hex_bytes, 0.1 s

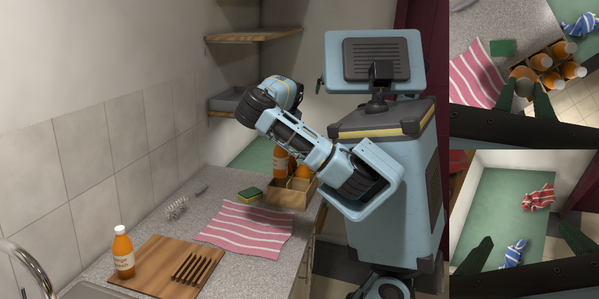R 514 375 1747, 1 79 61, 100 0 -2, 110. L 212 463 1308, -10 96 25, 93 0 37, 29. Base. Camera 1659, -1 36 93, 100 2 0

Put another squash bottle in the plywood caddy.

800800800800800800000802811821800800800FFF800800800
